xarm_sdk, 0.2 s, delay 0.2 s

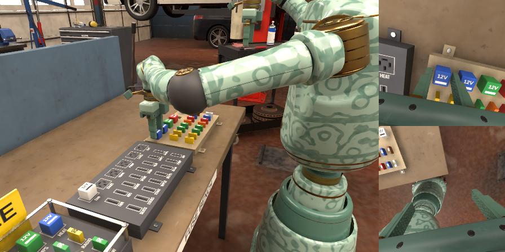R 330 -241 299, 0 0 -100, 0 -100 0, 110. L 548 179 45, 0 0 -100, 1 -100 0, 36. Base. Camera 172 838 427, 33 -84 -43, -93 -36 -1
right.set_servo_cartesian([330.4, -241.1, 299.4, 180.0, 0.1, 0.0])
right.set_gripper_position(850)
left.set_servo_cartesian([548.2, 178.9, 45.3, -179.9, 0.3, 0.4])
left.set_gripper_position(276)
base.move(0.0, 0.0, 0.0)

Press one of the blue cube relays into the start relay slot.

right.set_servo_cartesian([330.2, -241.2, 299.5, 180.0, 0.1, 0.0])
left.set_servo_cartesian([548.3, 178.5, 42.1, -180.0, 0.2, 0.3])
left.set_gripper_position(0)
base.move(0.1, 0.0, 0.0)
